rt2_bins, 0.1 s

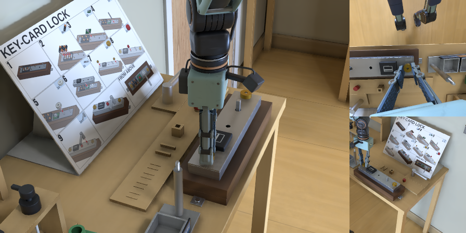R 393 -131 93, 0 1 -100, -3 100 1, 24. Base. Camera 282 591 668, 19 -80 -56, -98 -21 -3

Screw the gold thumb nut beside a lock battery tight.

0 128 128 128 128 128 128 183 128 128 128
